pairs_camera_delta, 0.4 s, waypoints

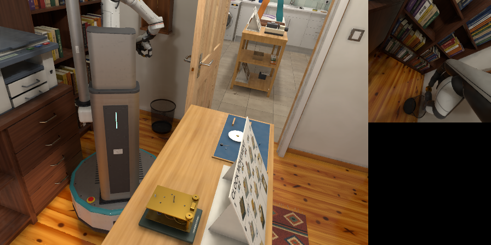R -277 -465 1777, 5 70 71, -82 -38 44, 6, tips 24 45 155, 25 83 157, 9 62 96, -14 59 86, -31 57 77. Base. Camera 1537, 10 -84 -54

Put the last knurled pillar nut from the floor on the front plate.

position x=+11 y=-85 z=-56 grip=-3 thumb thumb_x=+0 thumb_y=+3 thumb_z=-1 index index_x=+0 index_y=-2 index_z=-1 middle middle_x=+0 middle_y=+0 middle_z=+0 ring ring_x=+0 ring_y=+0 ring_z=+0 little little_x=+1 little_y=+0 little_z=+0 | base forward=+0 left=+0 turn_left=+0.0
